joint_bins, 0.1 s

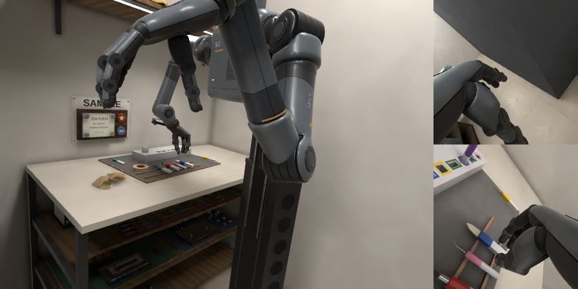R joints 18 108 -89 111 -96 57 -18, 78 -482 96, -9 17 -98, -90 -44 1, 18, tips 17 30 123, 25 64 125, 6 64 125, -13 40 66. L joints 6 19 22 144 29 -115 5, 421 358 384, 1 0 -100, -100 0 -1, 96, tips 17 13 122, 29 -106 123, 6 -107 125, -18 -107 121. Torso joints 806. Base. Camera 502 704 402, -46 -87 -20, -89 44 11

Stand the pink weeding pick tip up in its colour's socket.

128 127 128 127 128 128 127 49 128 128 128 128 128 128 128 128 128 128 128 128 128 128 128 128 128 128 128 255 128 128 128 128 128 128 128 128 128 128 128 128 128 128 128 128
